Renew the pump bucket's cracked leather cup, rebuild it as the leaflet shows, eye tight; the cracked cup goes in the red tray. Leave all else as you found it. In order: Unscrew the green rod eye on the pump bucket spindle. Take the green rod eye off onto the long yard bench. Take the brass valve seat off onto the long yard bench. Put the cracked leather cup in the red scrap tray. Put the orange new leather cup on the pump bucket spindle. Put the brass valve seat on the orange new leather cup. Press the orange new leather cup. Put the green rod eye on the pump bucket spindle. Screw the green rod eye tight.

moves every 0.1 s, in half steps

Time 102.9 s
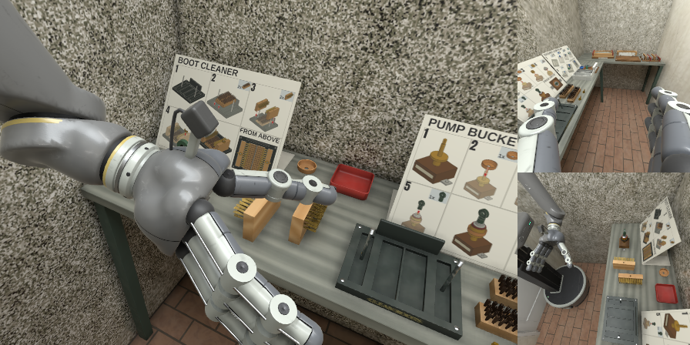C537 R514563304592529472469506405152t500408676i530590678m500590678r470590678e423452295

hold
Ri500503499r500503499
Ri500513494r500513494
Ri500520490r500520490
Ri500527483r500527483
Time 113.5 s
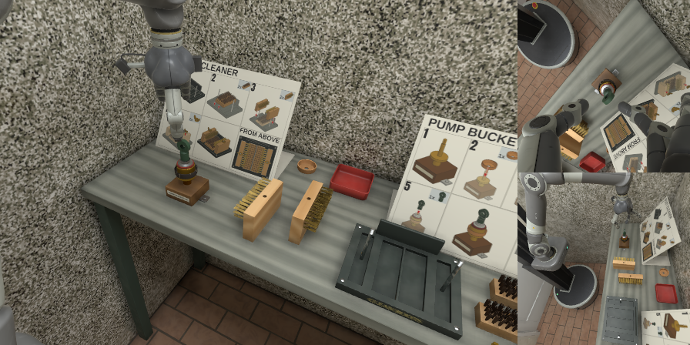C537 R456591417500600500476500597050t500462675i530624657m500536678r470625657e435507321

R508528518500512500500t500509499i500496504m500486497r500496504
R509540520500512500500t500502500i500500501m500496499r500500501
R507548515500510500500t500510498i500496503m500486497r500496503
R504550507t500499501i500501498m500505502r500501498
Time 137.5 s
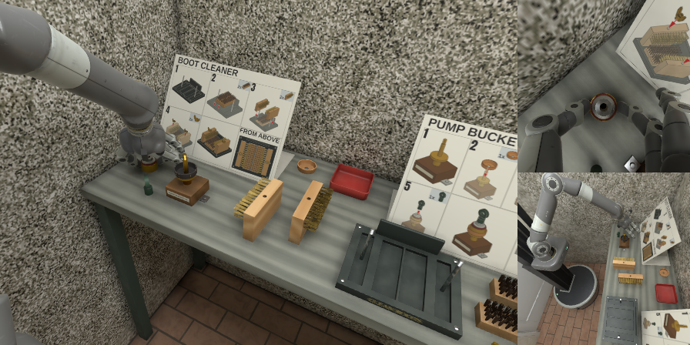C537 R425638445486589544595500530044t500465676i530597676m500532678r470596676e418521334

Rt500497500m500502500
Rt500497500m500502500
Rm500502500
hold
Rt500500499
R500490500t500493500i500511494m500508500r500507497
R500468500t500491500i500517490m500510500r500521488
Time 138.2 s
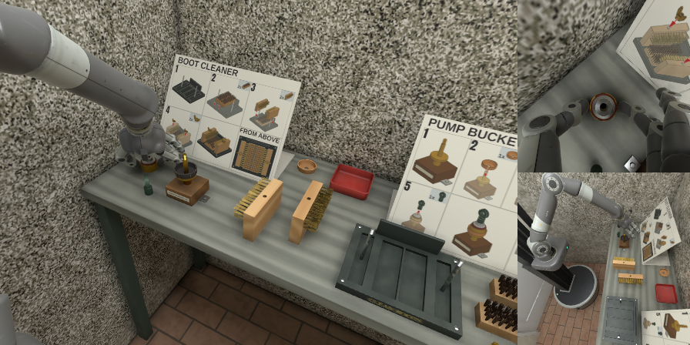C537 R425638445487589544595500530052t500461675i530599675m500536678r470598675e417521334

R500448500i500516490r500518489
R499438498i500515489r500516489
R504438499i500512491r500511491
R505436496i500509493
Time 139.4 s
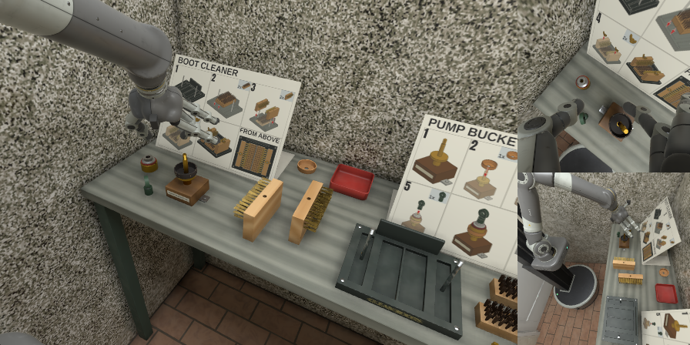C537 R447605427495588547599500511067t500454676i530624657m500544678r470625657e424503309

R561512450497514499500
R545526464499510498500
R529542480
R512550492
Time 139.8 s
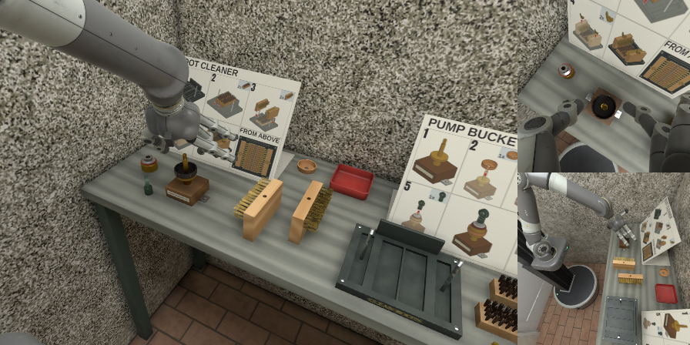C537 R458610419498588547600500503067t500454676i530624657m500544678r470625657e427501307

R506552498
R502550499
R499542498t500505500m500495500
R499530498
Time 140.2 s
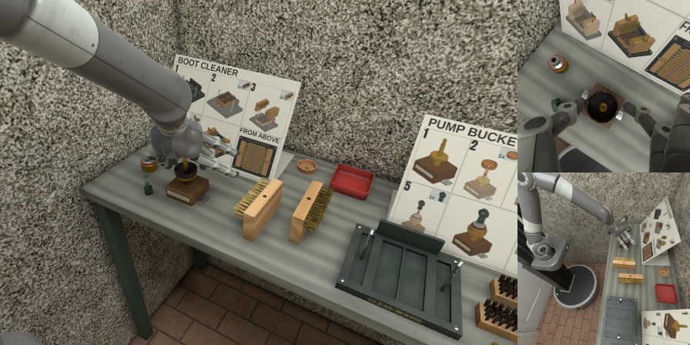C537 R458621419499588547600500503066t500454676i530624657m500544678r470625657e428503312

R500516500t500505500m500495500
R500506500t500505500m500495500
Rt500505500m500495500
Rt500499500m500499500
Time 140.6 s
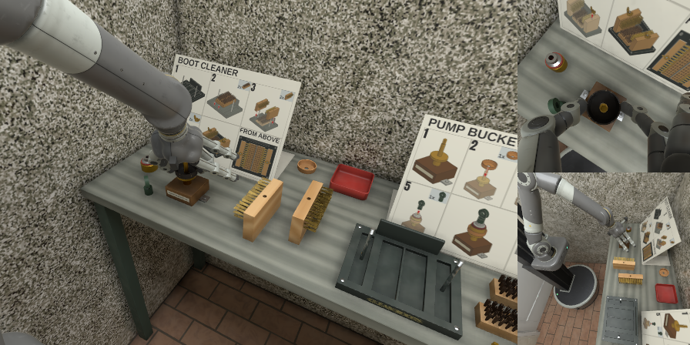C537 R458624419499588547600500503056t500459676i530624657m500538679r470625657e428504313

Rt500505499i500499501m500491498r500498501
Rt500511498i500495504m500483496r500495505
R500498500t500516497i500491507m500477494r500493506
R500486500i500492506r500492506
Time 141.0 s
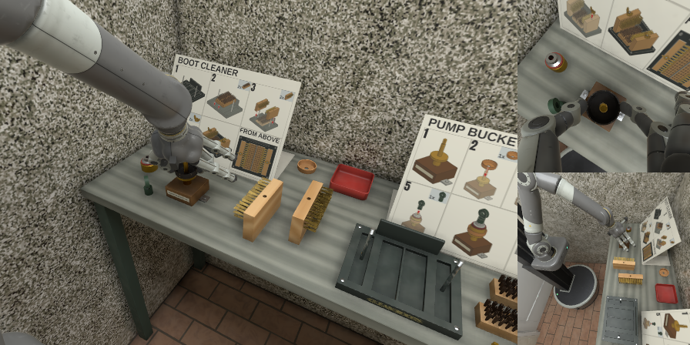C537 R458623419499588547600500503053t500460676i530617663m500536678r470619662e428504313

R500468500t500516497i500492506m500477494r500492506
R499450498i500492505r500492506
R500440500i500492505r500492505
R500436500i500492505r500492505
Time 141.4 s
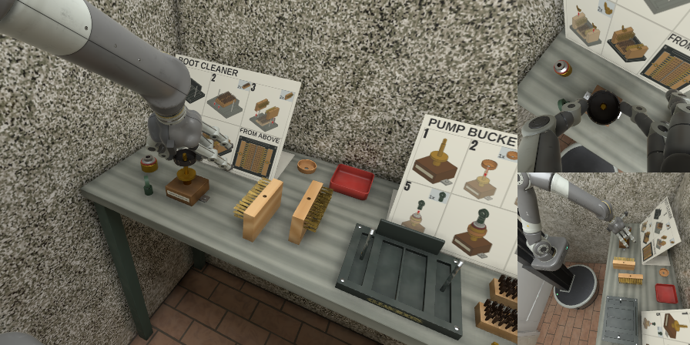C537 R458612419499588547600500503053t500461676i530608669m500537678r470608669e428501308

R502436499i500492505r500492505
R511442503500502500500i500492505r500492505
R525452504i500492504r500493504
R542470507498510501500
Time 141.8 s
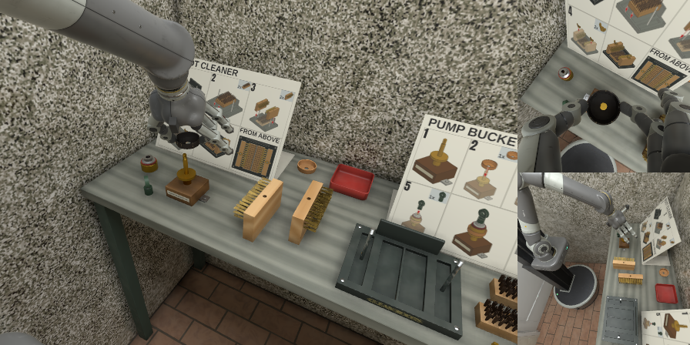C537 R462600419500588547600500501053t500461676i530598675m500537678r470599675e429499302

R565490510498522501500
R580506513500528500500i500497501r500498500e488518540
R591512514500528500500
R596512514502528499500r500498501
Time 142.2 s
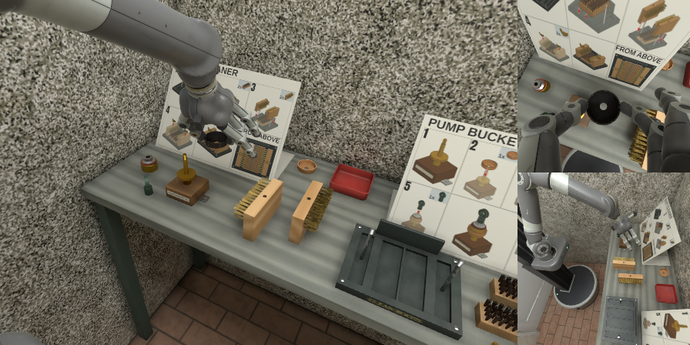C537 R481601422509589546598500481052t500461676i530595676m500537678r470597675e427502310

R598512516502528499500
R596514514500528500500
R596514514499528498500
R598514516501528497500
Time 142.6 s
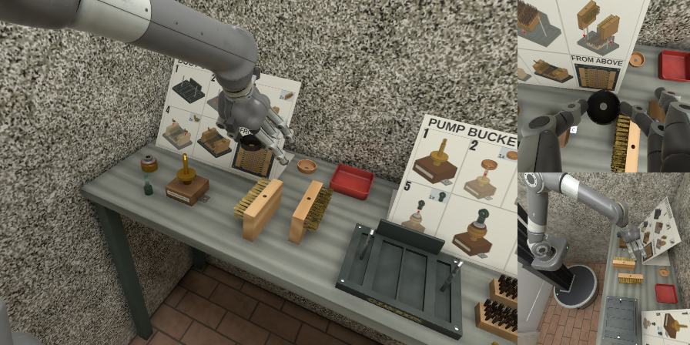C537 R502604425519589542592500460052t500461676i530594676m500537678r470596676e430509323

R598514516502528499500
R597514514502528499500
R597512514501528497500
R598512516501528497500
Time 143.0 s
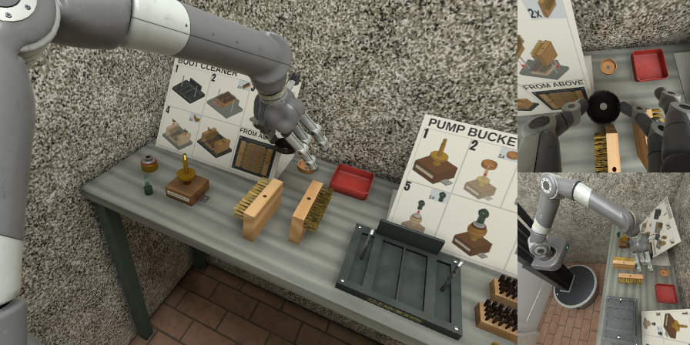C537 R524607429527589538581500441052t500461676i530594676m500537678r470596676e435519336

R596514516502528499500
R598514516502528499500
R597512514501528497500
R591512514501530497500
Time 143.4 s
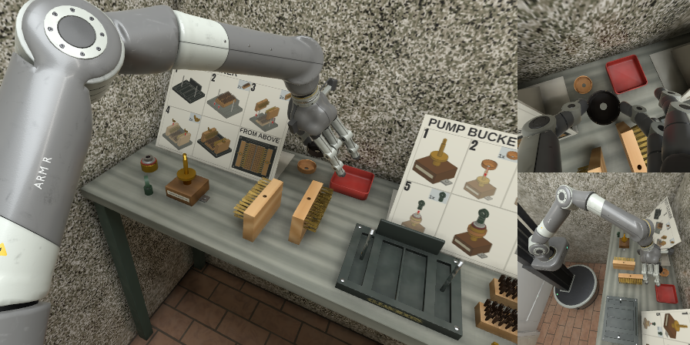C537 R546610432535589531566500425052t500461676i530594676m500537678r470596676e445532347

R583514514502532499500
R578520514502530499500
R576532513499524498500
R573544511499520498500
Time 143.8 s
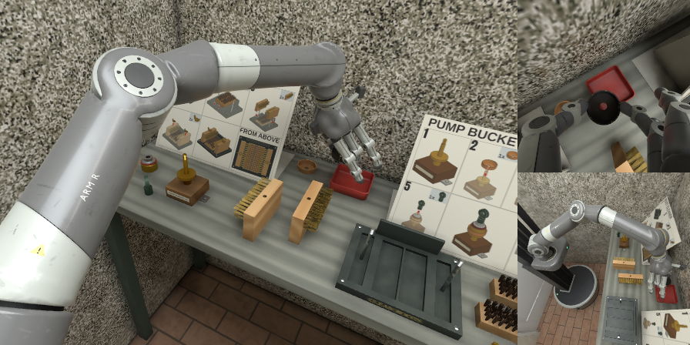C537 R564616435541589522548499412052t500461676i530594676m500537678r470596676e458547355

R570552513502520499500
R556550511504518499500
R538540506502512499500
R520522504501508497500
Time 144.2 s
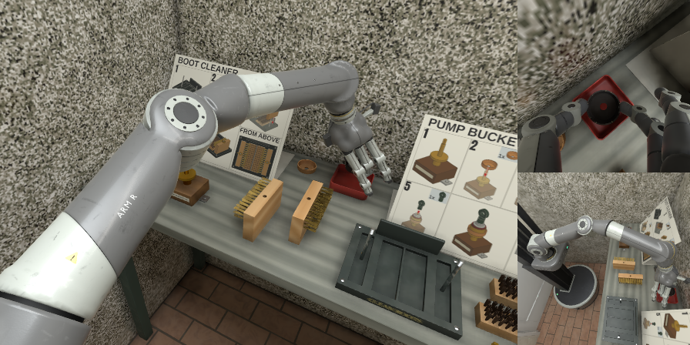C537 R575626436543589517537500407052t500461676i530594676m500537678r470596676e471562358

R509508501
hold
hold
hold
R500500500
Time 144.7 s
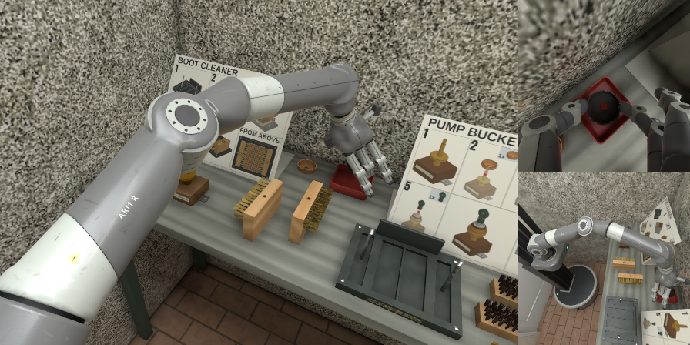C537 R575627436544588517536500407052t500461676i530594676m500537678r470596676e472563358

hold
R502510499
R503530501
R503546501
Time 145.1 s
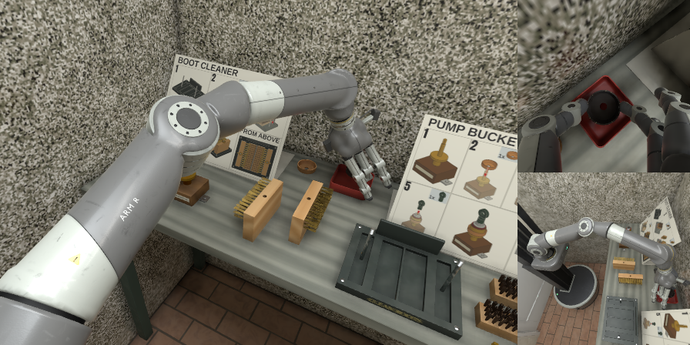C537 R575631437544588517536500407052t500461676i530594676m500537678r470596676e472564358

R502550499
R499542498
R500530500
R500516500
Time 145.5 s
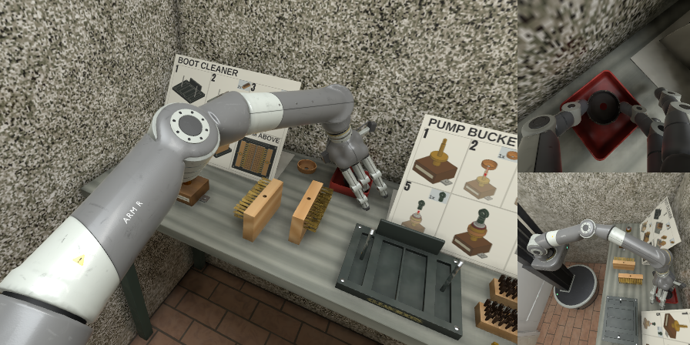C537 R576639437544588517536499407052t500461676i530594676m500537678r470597676e472568359

hold
hold
hold
Rt500512498m500482496
Rt500504499m500494499
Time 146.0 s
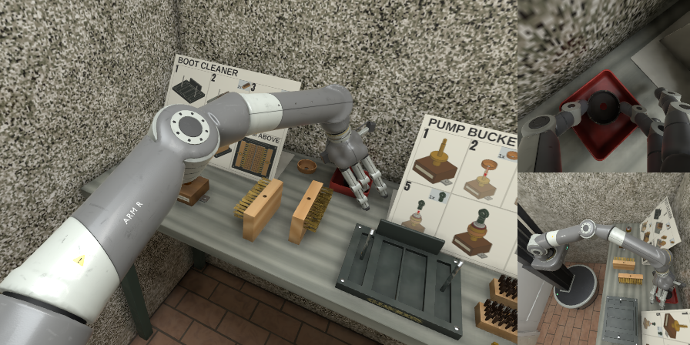C537 R575639437545588516537498407053t500461676i530594676m500537678r470597676e472568359

Rt500499500m500501500r500501500
Rt500498500m500502500r500501500
Rt500497500m500502500r500499500
Rt500496500m500503500r500499500
hold
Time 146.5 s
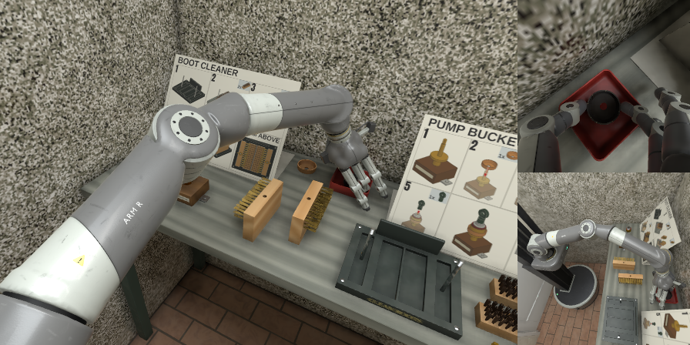C537 R575639436545588516537498407059t500458676i530594676m500540678r470598675e472568359

Rt500498500
R500502500t500497500i500506497m500504500r500504498
R500482500t500493500i500516492m500507500r500511494e496492499
R500460500i500517491r500522486e499484498
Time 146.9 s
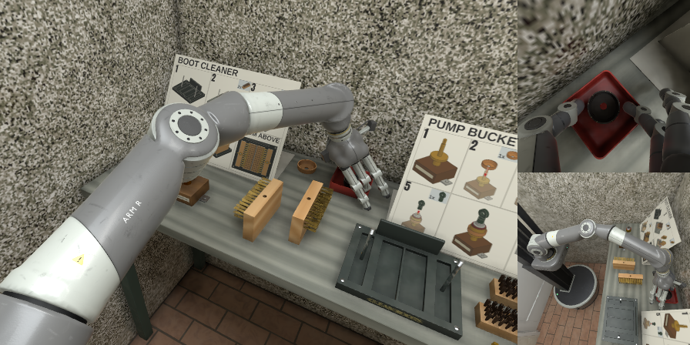C537 R575637436544588516536499407070t500452676i530605671m500546678r470605671e472568359

R495442504503500501500i500516490e500476494
R491440505i500514489r500514489e500476494
R486458509498490501500i500512491e498480494
R481478513496478501500r500504496e497482497
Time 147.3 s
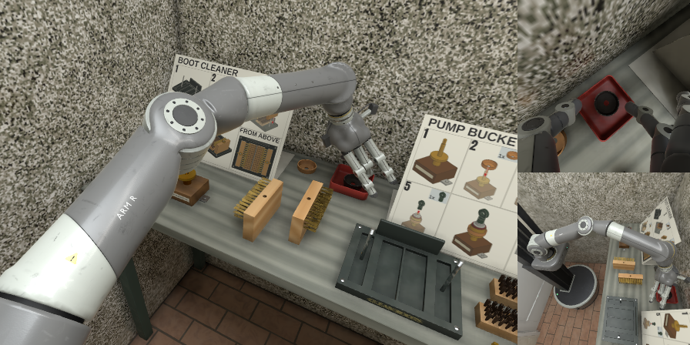C537 R573626438543588519542499409075t500450676i530622659m500548678r470623659e471563358

R477492514494470502500i500504497r500502498
R475498513492466503500
R472502516492466503500
R468504519493466504500
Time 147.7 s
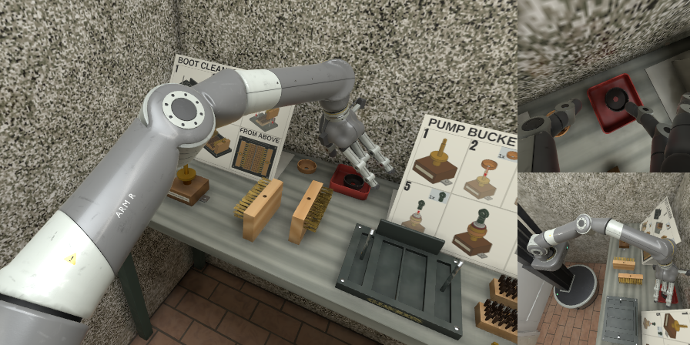C537 R567626442536590524563495423075t500449676i530625657m500548678r470624657e470559357

R465506520493464504500
R465506520492464503500
R467506520492466503500
R467506520493464504500
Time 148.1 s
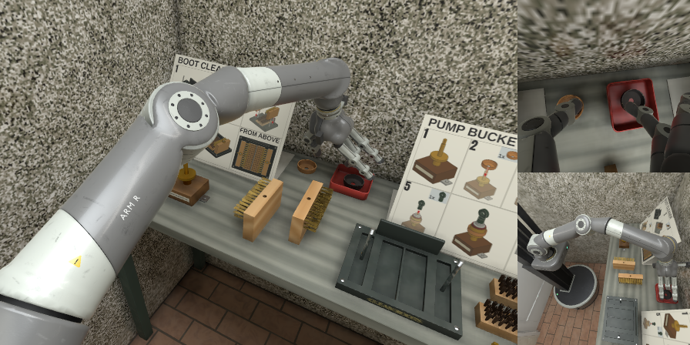C537 R559627447527592527582493443075t500449676i530625657m500548678r470624657e472558356

R467506520493464504500
R467506520492466503500
R467508520492466503500
R470506518493468504500
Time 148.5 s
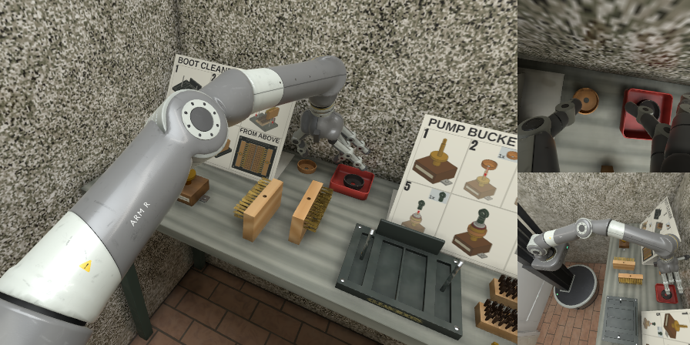C537 R551629451518595527594492468075t500449676i530625657m500548678r470624657e475561356

R479504513495478504500
R485504507497486503500
R491502505499492503500
R497500503500496500500
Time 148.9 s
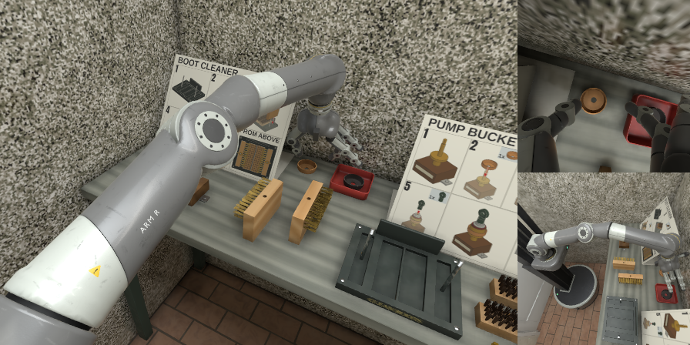C537 R548629453514595527597492478075t500449676i530625657m500548678r470624657e479565356

hold
hold
hold
hold
R490516501500502500500
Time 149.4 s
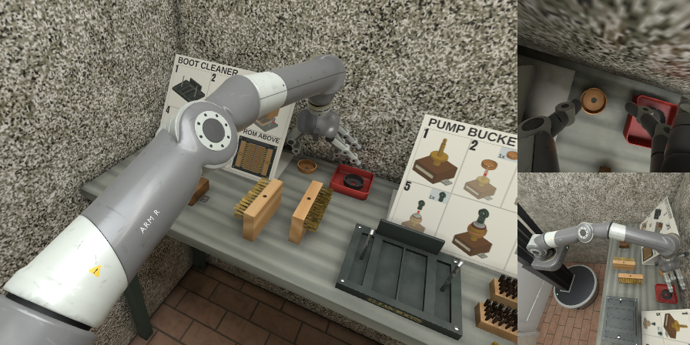C537 R548629453514595527597492478075t500449676i530625657m500548678r470624657e479564356

R482532504
R483538506500502500500
R491536503t500504500m500496500
R496528501t500505500m500495500
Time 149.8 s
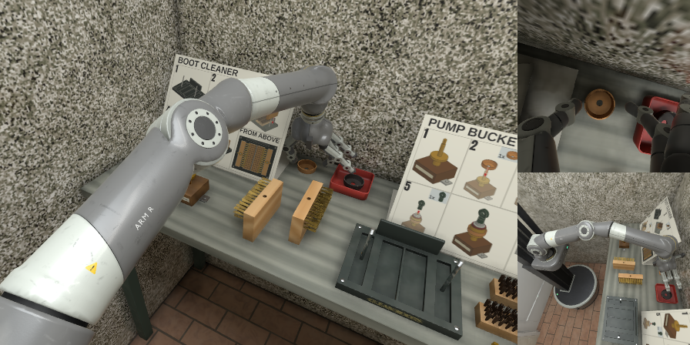C537 R545637454514595527597492477074t500450676i530625657m500548678r470624657e475565357

R498520501t500505500m500495500
R500510500t500505500m500495500
Rt500505500m500495500
R502504499500502500500t500505500m500495500
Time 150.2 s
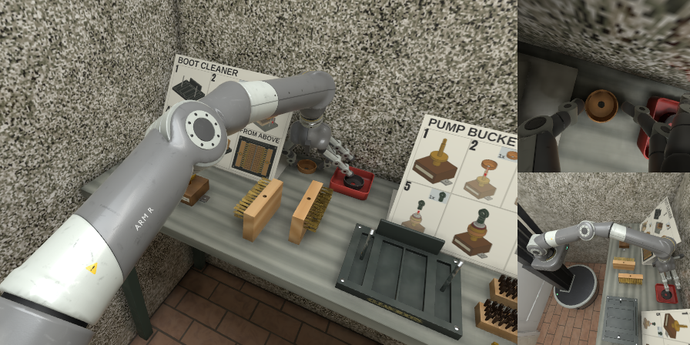C537 R544639454514595527597493477063t500455676i530625657m500541678r470624657e475565358

Rt500505500m500495500
Rt500505500m500495500
Rt500505500m500494500
Rt500501500m500498499
